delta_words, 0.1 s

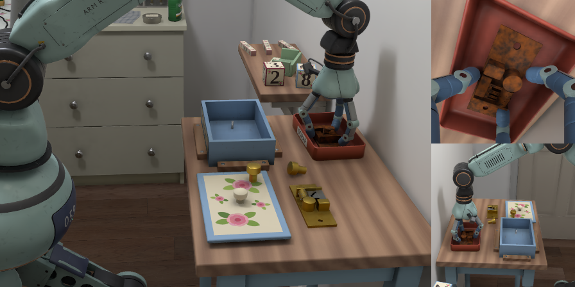R 256 517 1039, 0 100 -1, 100 0 3, 62, tips 0 -39 146, 34 19 146, -34 19 146. Base. Camera 541, 1 47 88, 100 -2 0

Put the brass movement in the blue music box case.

R up 10 tipaway 0 open 1t500501500i500500500m500500500 B500500500
